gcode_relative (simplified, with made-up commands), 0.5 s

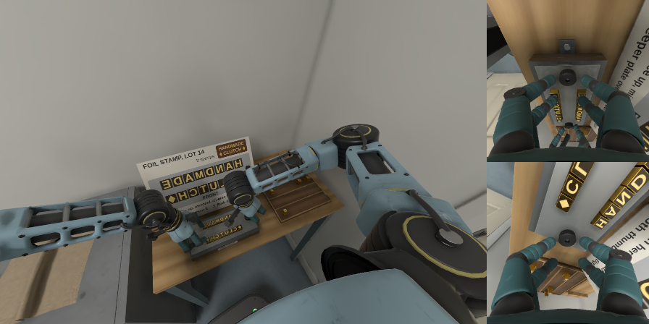R 372 -203 909, 11 -26 -96, 92 38 0, 33, tips 18 -25 131, 19 24 131, -19 24 131, -19 -24 131. L 384 -4 908, -3 -28 -96, 99 -13 1, 33, tips 19 25 131, 19 -25 131, -19 -24 131, -19 24 131. Base. Head -28 45. Camera 126 -39 1460, 62 -34 -71, -48 -88 0

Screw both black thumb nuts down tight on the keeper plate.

T1 G91 G1 X6.2 Y9.8 Z-1.5 A0.1 B-0.1 C43.1 S20.6
T1 M100 (thumb) 0.0 6.5 0.0
T1 M100 (index) 0.0 -5.3 0.1
T1 M100 (middle) 0.0 -4.6 -0.2
T1 M100 (ring) 0.0 4.2 0.0
T2 G91 G1 X10.5 Y4.8 Z-1.7 A-0.1 B0.1 C42.8 S21.3
T2 M100 (thumb) -0.3 -5.7 0.0
T2 M100 (index) 0.0 5.7 -0.5
T2 M100 (middle) 0.0 7.6 -0.5
T2 M100 (ring) 0.0 -5.0 -0.1
